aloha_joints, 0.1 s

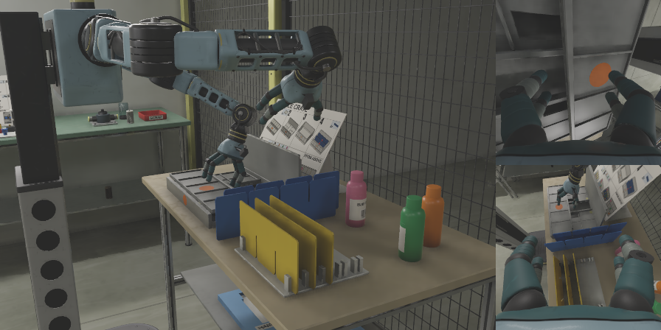R joints -12 88 11 81 138 -88 0, 424 -422 341, 13 75 -64, 98 -17 0, 112, tips 19 -66 131, 19 66 131, -19 66 131, -19 -66 131. L joints 67 -2 -103 46 -81 81 -133, 422 -3 61, -40 1 -92, -92 0 40, 86, tips 19 50 131, 19 -52 131, -19 -52 131, -19 52 131. Torso joints 763. Base. Camera -138 -1371 525, 42 87 -27, 90 -44 -2
[1.169, -0.034, -1.797, 0.802, -1.407, 1.419, -2.323, 0.77, 0.019, 0.050, 0.131, 0.019, -0.052, 0.131, -0.019, -0.052, 0.131, -0.019, 0.052, 0.131, -0.207, 1.531, 0.190, 1.420, 2.404, -1.543, -0.007, 1.00, 0.019, -0.066, 0.131, 0.019, 0.066, 0.131, -0.019, 0.066, 0.131, -0.019, -0.066, 0.131, 0.763, 0.000, 0.000, 0.000]

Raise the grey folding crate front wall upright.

[1.136, -0.045, -1.811, 0.781, -1.422, 1.386, -2.329, 0.59, 0.019, 0.039, 0.131, 0.019, -0.041, 0.131, -0.019, -0.041, 0.131, -0.019, 0.040, 0.131, -0.207, 1.530, 0.191, 1.420, 2.403, -1.544, -0.006, 1.00, 0.019, -0.066, 0.131, 0.019, 0.066, 0.131, -0.019, 0.066, 0.131, -0.019, -0.066, 0.131, 0.763, 0.000, 0.000, 0.000]
